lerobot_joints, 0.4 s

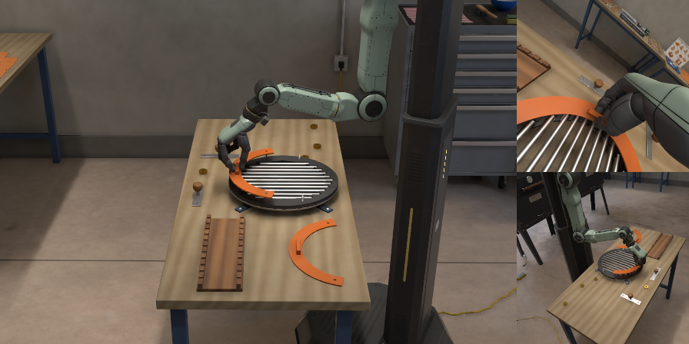R joints -37 -5 113 -5 -77 12, 427 269 94, -11 -2 -99, 90 42 -10, 6, tips 20 40 149, 30 66 150, 9 66 149, -13 52 68. Torso joints 803. Base. Camera -556 2137 1140, 39 -80 -45, -90 -43 0
{"j1.pos": -37.1, "j2.pos": -5.3, "j3.pos": 112.6, "j4.pos": -4.9, "j5.pos": -76.7, "j6.pos": 12.3, "grip.pos": 5, "thumb_x.pos": 19.8, "thumb_y.pos": 40.3, "thumb_z.pos": 148.9, "index_x.pos": 30.3, "index_y.pos": 65.6, "index_z.pos": 149.8, "middle_x.pos": 8.6, "middle_y.pos": 65.6, "middle_z.pos": 149.4, "ring_x.pos": -13.4, "ring_y.pos": 52.0, "ring_z.pos": 67.8, "t1.pos": 803.1, "forward.pos": 0.0, "left.pos": 0.0, "turn_left.pos": 0.0}

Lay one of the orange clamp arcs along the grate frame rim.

{"j1.pos": -34.5, "j2.pos": -5.1, "j3.pos": 112.2, "j4.pos": -2.7, "j5.pos": -76.7, "j6.pos": 10.1, "grip.pos": 0, "thumb_x.pos": 22.8, "thumb_y.pos": 70.0, "thumb_z.pos": 136.6, "index_x.pos": 28.3, "index_y.pos": 55.0, "index_z.pos": 145.7, "middle_x.pos": 6.9, "middle_y.pos": 51.9, "middle_z.pos": 141.8, "ring_x.pos": -13.4, "ring_y.pos": 52.1, "ring_z.pos": 67.8, "t1.pos": 803.3, "forward.pos": 0.0, "left.pos": 0.0, "turn_left.pos": 0.0}
